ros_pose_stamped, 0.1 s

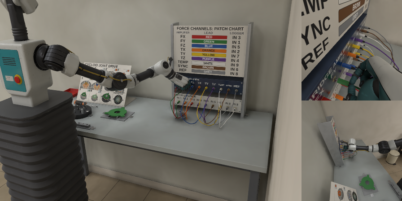R 624 -597 167, 48 2 -87, 3 -100 -1, 0, tips 17 38 106, 19 53 109, 7 45 63, -10 43 56, -22 41 51. Base. Camera -932 -1103 736, 84 40 -36, 41 -91 -5
pose: {position: {x: 0.6242, y: -0.5974, z: 0.1672}, orientation: {x: -0.968, y: -0.012, z: -0.250, w: 0.008}}
gripper: {position: 0.0000}
thumb: {thumb_x: 0.0168, thumb_y: 0.0378, thumb_z: 0.1063}
index: {index_x: 0.0186, index_y: 0.0534, index_z: 0.1094}
middle: {middle_x: 0.0068, middle_y: 0.0447, middle_z: 0.0626}
ring: {ring_x: -0.0101, ring_y: 0.0432, ring_z: 0.0561}
little: {little_x: -0.0222, little_y: 0.0413, little_z: 0.0514}
base: {forward: 0.0000, left: 0.0000, turn_left: 0.000}

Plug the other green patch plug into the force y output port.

pose: {position: {x: 0.6272, y: -0.5963, z: 0.1678}, orientation: {x: -0.968, y: -0.012, z: -0.251, w: 0.008}}
gripper: {position: 0.0006}
thumb: {thumb_x: 0.0188, thumb_y: 0.0468, thumb_z: 0.1013}
index: {index_x: 0.0206, index_y: 0.0434, index_z: 0.1024}
middle: {middle_x: 0.0068, middle_y: 0.0447, middle_z: 0.0625}
ring: {ring_x: -0.0102, ring_y: 0.0434, ring_z: 0.0557}
little: {little_x: -0.0218, little_y: 0.0413, little_z: 0.0514}
base: {forward: 0.0001, left: 0.0002, turn_left: 0.000}
